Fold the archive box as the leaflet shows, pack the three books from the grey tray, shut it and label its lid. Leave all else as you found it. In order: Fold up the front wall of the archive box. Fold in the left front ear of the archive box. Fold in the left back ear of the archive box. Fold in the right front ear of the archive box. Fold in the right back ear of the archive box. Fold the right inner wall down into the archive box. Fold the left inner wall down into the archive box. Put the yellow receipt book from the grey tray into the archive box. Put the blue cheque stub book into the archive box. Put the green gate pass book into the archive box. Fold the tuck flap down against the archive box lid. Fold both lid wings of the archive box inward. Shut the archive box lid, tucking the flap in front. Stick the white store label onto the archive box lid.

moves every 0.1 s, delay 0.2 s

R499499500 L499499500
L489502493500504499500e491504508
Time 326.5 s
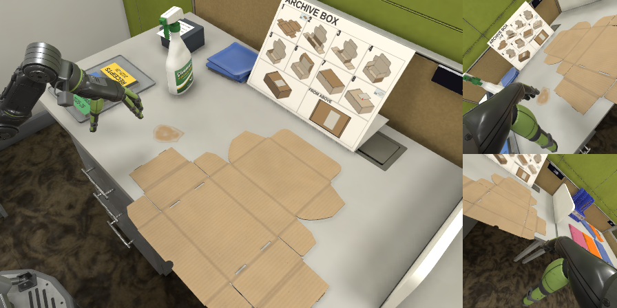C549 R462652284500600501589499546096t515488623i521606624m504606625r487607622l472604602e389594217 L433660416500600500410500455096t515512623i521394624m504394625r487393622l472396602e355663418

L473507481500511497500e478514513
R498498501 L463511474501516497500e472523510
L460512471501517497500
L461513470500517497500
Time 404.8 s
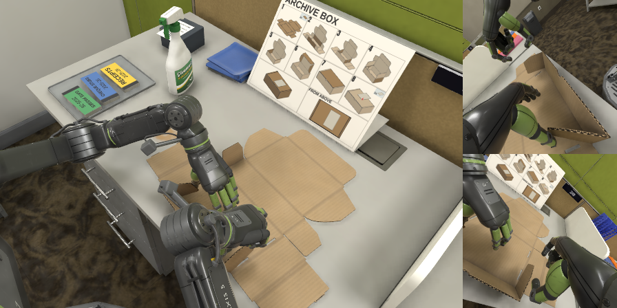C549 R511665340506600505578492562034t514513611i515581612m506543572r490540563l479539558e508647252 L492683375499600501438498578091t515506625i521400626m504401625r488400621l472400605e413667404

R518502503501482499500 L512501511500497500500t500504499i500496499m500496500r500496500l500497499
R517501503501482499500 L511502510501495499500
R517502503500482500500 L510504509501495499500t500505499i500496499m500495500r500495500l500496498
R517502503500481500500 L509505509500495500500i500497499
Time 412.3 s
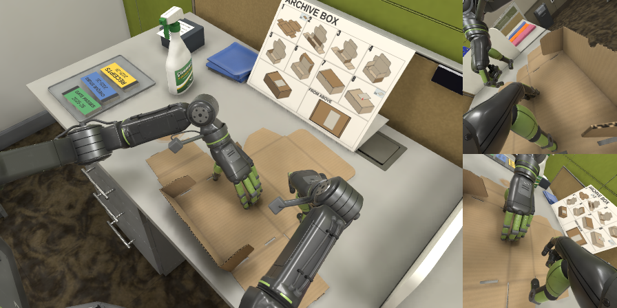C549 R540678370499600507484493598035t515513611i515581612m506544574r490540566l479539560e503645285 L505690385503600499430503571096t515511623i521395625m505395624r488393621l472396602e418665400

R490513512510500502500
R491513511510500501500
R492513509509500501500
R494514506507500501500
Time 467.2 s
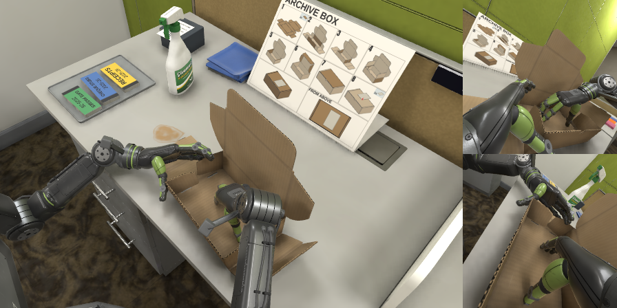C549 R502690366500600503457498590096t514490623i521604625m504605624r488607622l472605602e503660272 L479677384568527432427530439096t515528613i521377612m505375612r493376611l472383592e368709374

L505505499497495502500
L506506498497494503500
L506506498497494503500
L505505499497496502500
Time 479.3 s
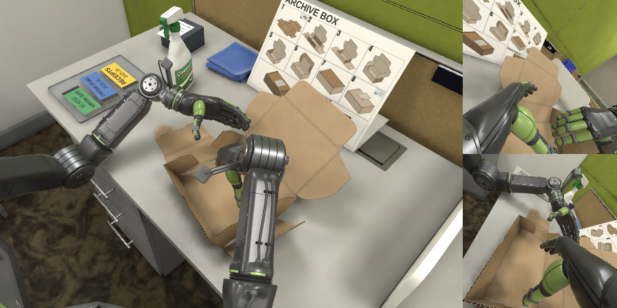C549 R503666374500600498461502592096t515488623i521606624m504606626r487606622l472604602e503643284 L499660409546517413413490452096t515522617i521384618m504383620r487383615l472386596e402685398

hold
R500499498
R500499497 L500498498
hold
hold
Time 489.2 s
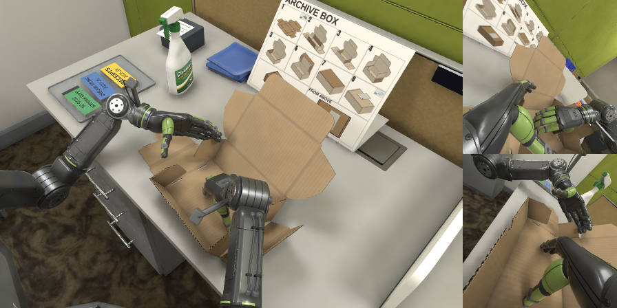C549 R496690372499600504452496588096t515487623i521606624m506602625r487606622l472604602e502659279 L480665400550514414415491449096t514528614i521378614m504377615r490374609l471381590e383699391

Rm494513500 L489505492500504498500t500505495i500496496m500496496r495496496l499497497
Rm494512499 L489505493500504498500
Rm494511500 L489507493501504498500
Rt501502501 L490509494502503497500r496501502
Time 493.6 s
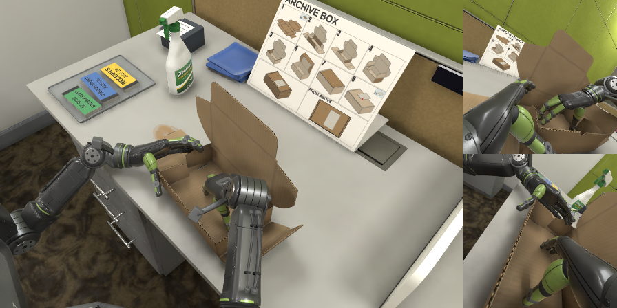C549 R496690373500600503453498588096t515488623i521605624m503612623r487606622l472604602e502659280 L474677390576526441435531430096t515527614i521377613m505375612r493377611l471383592e367712366

Rt500513503 Li500502501r494504503
R501504498t500508502i500498500m501492502 Lt500498501i500502501m499502502l501502502
R501483498t500505501i499500500 L503506501t500498502i500502502r494505504l500502501
R501461499t501499500i500502499e505474506 Lt500497502m499502502l500501501
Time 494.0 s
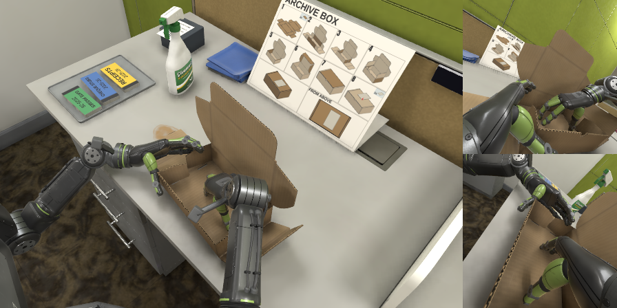C549 R496690373500600502453498588096t514491624i521602625m502612623r487606622l472604602e502659280 L474677390576526441435531430096t515525615i521380614m505377613r493378612l472385595e368712366

R501446501t501492498i500507498m501501500e505467508 Li500501501
R502447498e504469506 Lt500497501i500502501m498502502r493505503l500501501
R505453494 L501507500t500497501m498503501
R512460488501499501500t499507501i500495500m500494500r500490500l500494503 Li500502501m498503501l500501501
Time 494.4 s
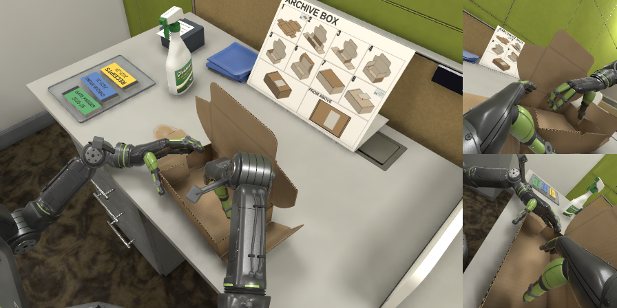C549 R496673372501600499453501588096t515491624i521602625m504606625r487606622l472604602e503650282 L474677391576526441435531430096t515523617i521381616m506379615r494380614l472386596e368712366

R519468480503497502500i500495501m500489500l500493504 Lt500498501m498503501r493505503
R525476472504495503500t500514501i500489500m500487500r500489500l500495503 Ll500501501
R531484465504494503500m500487501r500489500 Lt500501500r493505504
R534488462504494503500i501494498m500487500r500489500l501492503 Li500499500m498501501
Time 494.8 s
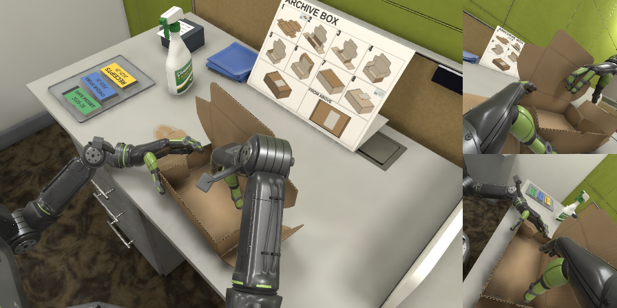C549 R502657365499600502450498587088t515495624i520597627m504598625r487597622l472599605e505641280 L474677391576526441435531431096t515521617i521383617m506380616r494381614l472388597e368712366

R535490461504494503500i501492499m500488500r500489500l501490504 L501508499t500502499r493505503e495498504
R535493461504495503500t500502498i500488500m500488500r500488500l500491503 Lr493506503l500501501e494498506
R534498461505495504500t500509499i500487500m500488500r500488500l500486501 Lm498501501
R532504461505496504500t500504500i500495500m500495500r500495500l500496500 Lt500501500
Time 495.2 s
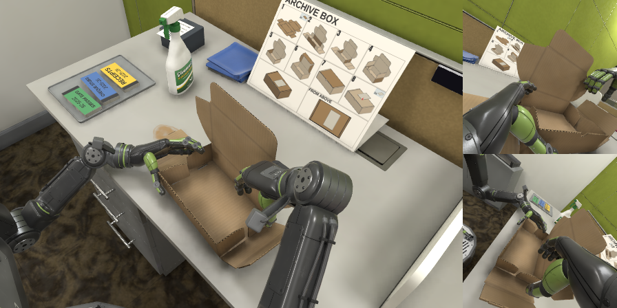C549 R517651349494599508443490581065t515504625i521586625m504582625r487583622l473590609e508641270 L474677390576526441435532431096t515522617i521382617m506380617r494381615l472388597e367712367

R532510461505498504500t500505500i500495500m500495500r500494500l500498499 L501508500
R525511468503500503500t500505500i500495500m500495500r500494500l500497500e500504481
R512507485l500496500e499500488
R502501498500500500500t500505500i500495500m500495500r500494500l500496500e500499497
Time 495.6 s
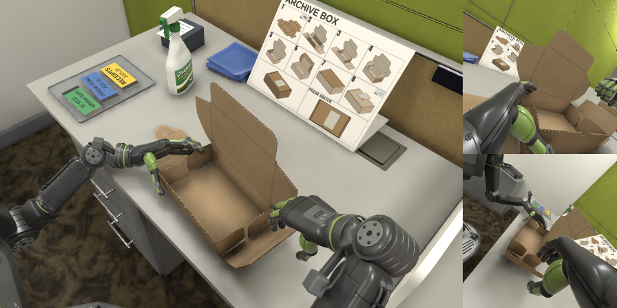C549 R531654332488598516440480577049t515511624i521576625m504572625r487573622l473582609e509643260 L474677390576526441435532431096t515524617i521382617m506380617r494381615l472389598e366712368

Rt500505500i500496500m500495500r500494500l500496500
Rt500505500i500495500m500495500r500494500l500496500
Rt500505500i500495500m500495500r500494500l500496500
R500500501t500505500i500495500m500495500r500494500l500496500
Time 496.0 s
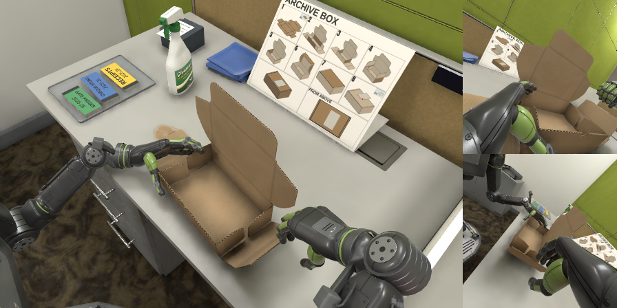C549 R533655330487598517440479577036t515517624i521570625m504566625r488565622l473576609e509643257 L474677390576526441435532431096t515524617i521382617m506380617r494381615l472389598e366712368

R500500502t500505500i500495500m500495500r500494500l500496500
Rt500505500i500495500m500495500r500494499l500495500
R500500502t500505500i500495500m500495500r500494499l500495500
Rt499505500i500495500m500495500r500494500l500495500
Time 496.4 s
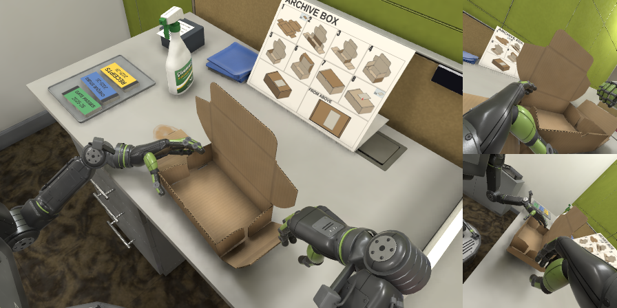C549 R533655330487598516440479577023t516523624i521564625m504559625r488557622l472571609e509643258 L474677390576526441435532431096t515524617i521382617m506380617r494381615l472389598e366712368

Rt499505500i500495500m500495500l500495500
Rt500505500i500495500m500495500r500498500l500494500
Rt500506500i500495500l500494500
Rt500505500i500495500l500494500
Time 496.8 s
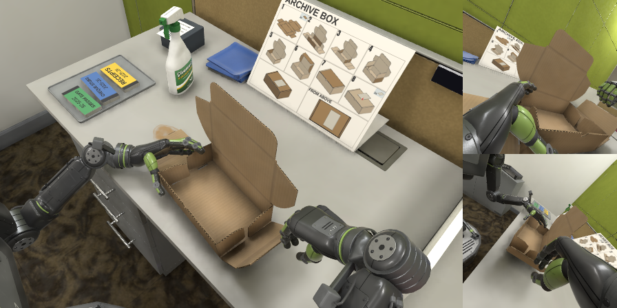C549 R533655330487598516440479577011t515529624i521557625m504553626r487551622l472564609e509643258 L474677390576526441435532431096t515524617i521382617m506380617r494381615l472389598e366712368

Rt500505500i500495500l500494500
R500507501t500505500l501494500
R500519501502500501500t500506500l501495500
R501527501503500502500t500505500
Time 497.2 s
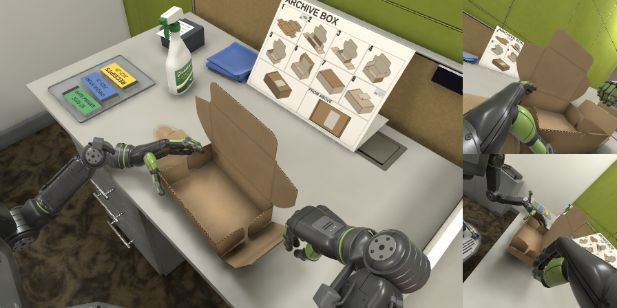C549 R533655330487598517440479577001t515536624i521552626m504550626r488551622l472557610e509643258 L474677390576526441435532431096t515524617i521382617m506380617r494381615l472389598e366712368

R501530501503500503500t500504500
R496522506t501509497i499495498m500498499
R490508514t502517493i499490496m500495497
R486497520t502514494i499492497m500497498r500501500l500501500
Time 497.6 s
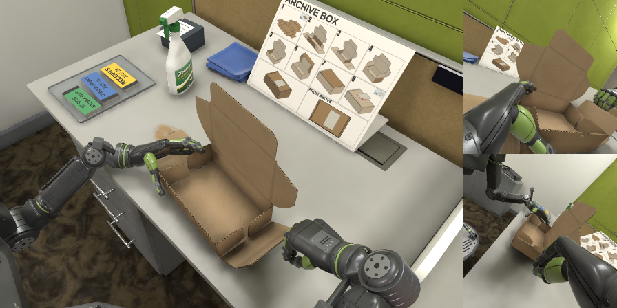C549 R533667331484597520441474577000t515540625i521551626m504550626r487551622l473553610e508649256 L474677390576526441435532431096t515524617i521382617m506380617r494381615l472389598e366712368

R484494522501500501500t501506497i500498498m500502499r500503500l500503500
R484492522502500502500t500491501i500509500m500508501r500511500l499510500
R485490520503500502500t500486501i500513500m500512501r500509500l500512500
R486491519505500503500i500513501m500512501r500509500l501507500
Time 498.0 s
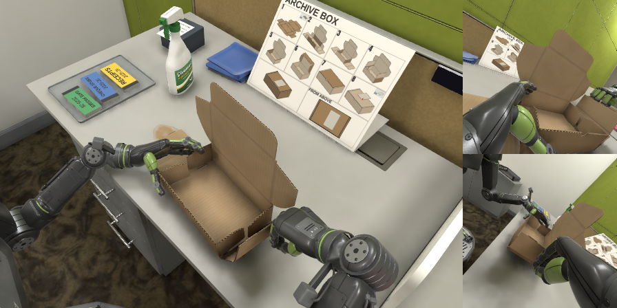C549 R527666339483596521441473576000t515543623i521552626m504551624r488553622l473555610e507652259 L474677390576526441435532431096t515524617i521382617m506380617r494381615l472389598e366712368

R485494520506500505500t500486500i500513500m500517500r500513500l500509500e498505505
R489498516505500504500m500515499r500510500l500509500
R495499508m500515499r500507500l500509500
Ri500502500m500510500
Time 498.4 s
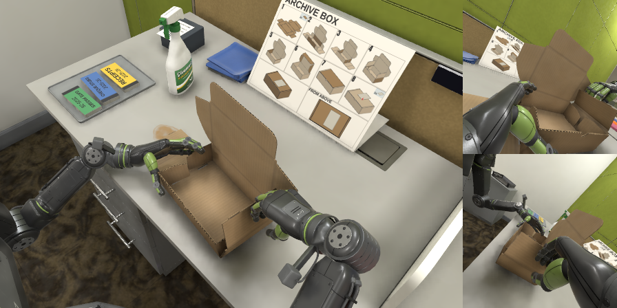C549 R520663347478593528443464574027t515526624i521568626m504568625r487568622l473567610e507653262 L474677390576526441435532431096t515524617i521382617m506380617r494381615l472389598e366712368

hold
hold
Rm499500501
R498501502501500501500t500494500i500506500m499505500r500506500l500506500
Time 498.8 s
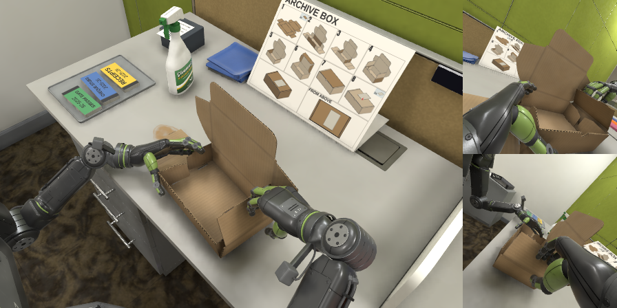C549 R519663348477593529443463573038t515522624i521571626m504579624r487572622l473574610e507654263 L474677390576526441435532431096t515524617i521382617m506380617r494381615l472389598e366711368

R494504508503500503500m500504500
R492506512505500504500t500491501i500509500m500508500r500509500l500508499
R491509513506500505500t500494500m500507500
R492512512506500505500t500492500i500508500m500509500r500507500l500505500
R492515511505500504500i500507500m500507500
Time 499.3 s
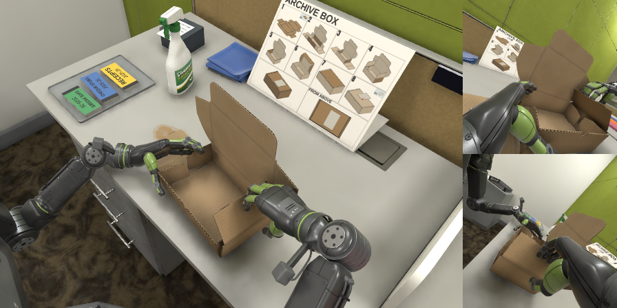C549 R517664351474591533445457572049t515516624i521578626m504582624r487579622l473581609e506657263 L474677390576526441435532431096t515524617i521382617m506380617r494381615l472389598e366711368

R492514511501500501500t501501500i500502500m500500501r500499500l500499500
R491513512494500495500m500493501l500498500
R492510511490500492500i500498500m500491501
R495505506t500501500m500494500
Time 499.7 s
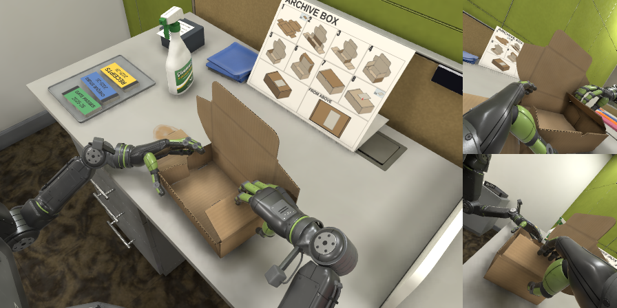C549 R514670356469587539447450569063t515510624i521584626m504590625r487585622l473585609e504662265 L474677390576526441435532431096t515524617i521382617m506380617r494381615l472389598e366711368

R499502502498500498500i500498500m500496500
hold
Rm501498500
R500502501497500499500t500502500i500499500m500499500r500497500l500498500
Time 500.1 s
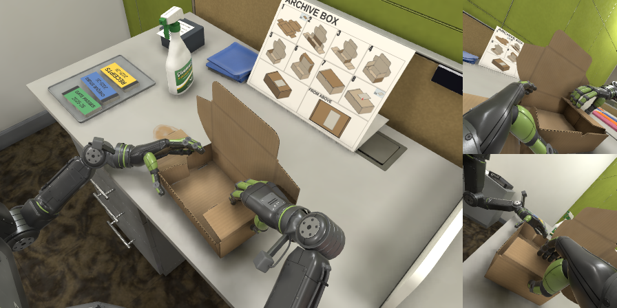C549 R511672358476592531444460573055t515512624i521582626m504582625r487582622l473584609e504661267 L474677390576526441435532431096t515524617i521382617m506380617r494381615l472389598e366711368

R498507503492500494500t500508500i500496500m500497500
R498511504488500491500t501516498i500492499m500495499r500495500l500496500
R499512503487500490500t502526495i499486498m500492499r500495500l500495500
R499514501487500491500t502532491i499484497m500490498
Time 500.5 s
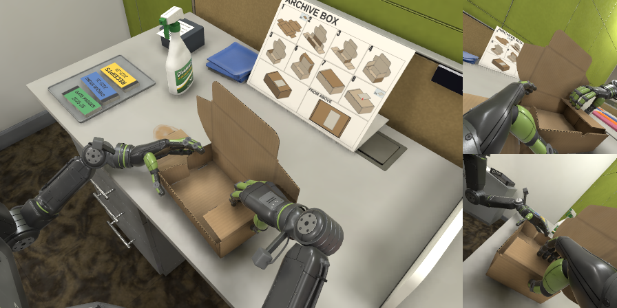C549 R511674359480594526442467574051t515515624i521580626m504581625r487580622l473582609e504659268 L474677390576526441435532431096t515524617i521382617m506380617r494381615l472389598e366711368

R499515501489500492500t501524494i500488498m500494499e501492506
R499517501491500493500t502522493i500485497m500492499r500493500l500493500e501494505
R499518501492499494500t502520494i500486497m500493500r500492500l500492500
R499519500494499496500t502521493i500487497m500493499r500493500l500493500
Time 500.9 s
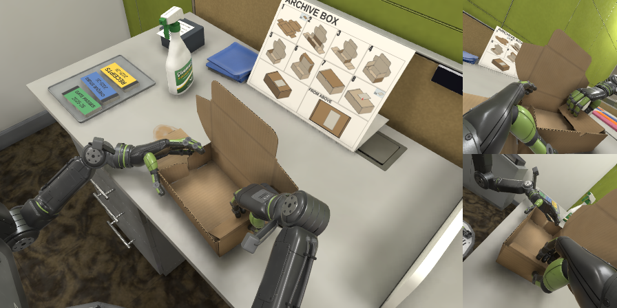C549 R512679357493599508440489579024t516531622i521568624m504572623r487575622l472577609e505655271 L474677390576526441435532431096t515524617i521382617m506380617r494381615l472389598e366711368

R500521498t503524491m500494499r500495500l500495500
R501520497498500500500t503526490i499487497m500495499r500496500l500496500
R501516497i499487496m501495499r500497500l500497500 Lt500501499r493501500l500496497
R500513499i499486496m501495499r500497500l500497500 Lt500500499r493506504l500501500
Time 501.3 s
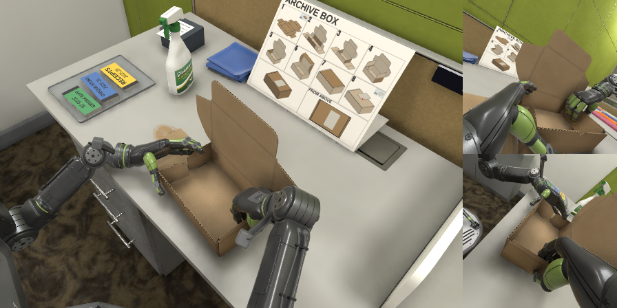C549 R513684357500600501439499579014t515535621i521563623m504564623r487567622l472568609e505654272 L474677390576526441435532431096t515524617i521382617m506380617r494381614l472389598e366711368

R499512501t503521491i500486496m500494499r500496500l500496500
R499511502i500487496
R499510502t503521491i500487495r500497500
Rl500499500
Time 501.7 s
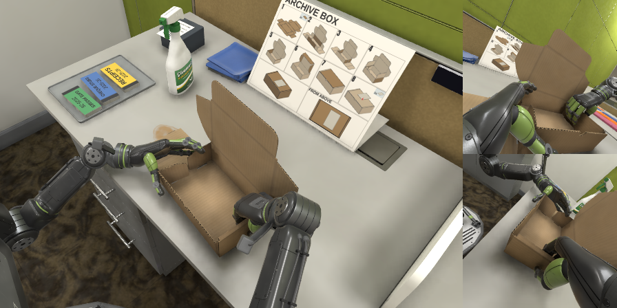C549 R514686356500600500439500579004t515541620i520559623m504560622r487562622l472564609e505655271 L474677390576526441435532431096t515524616i521382617m506380617r494380614l473391599e366711368

Rr501495498
R499509501
L500503500496502505500r497506503l499497498
L498490499496506511500t500503499i501498499m498499499r497502500l499496497
L498478498497507515500t500499501i501500500m498501500r493504501l500496497
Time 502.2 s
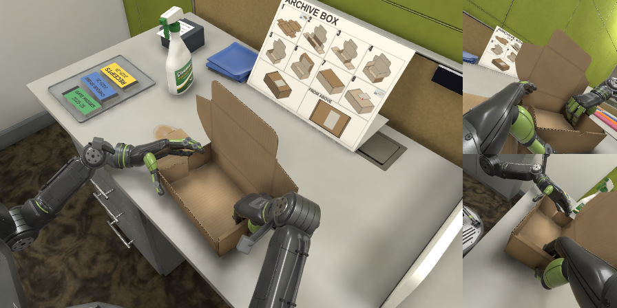C549 R514687356500600501439500579004t515540621i521558623m504560623r488559621l472562609e505655271 L474677390576527440435531431096t515524616i521382617m506380617r494380615l473392600e366711368

L500471500501501516500t500489505i500505502m499503501r495502501
Rt503522489i499489496 L502470502505496516500t501480507i499510504m500506502r497503502l500500499
L504474503507496514500t501472507i499514505m500508502l500501501
L505480503509499511500t500509497i500496499m500500501l500502501
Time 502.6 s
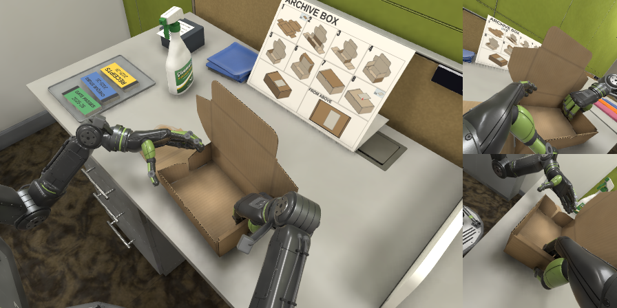C549 R514687356500600500439500579004t516540621i521558623m504559623r488559621l472562609e505655271 L473668389566542437426517434096t515518619i521385618m504382618r488384616l472388597e371706381

L505487500512504506500t500513498i501500503m500500503r500504503l500505504
L505493497514509502500t500513497i501501503m500505505r500504503
L504497495515510501500i500505503m500504503r500505503
L504499494515510501500t500495503i500504502m500505503r500504502l500502501
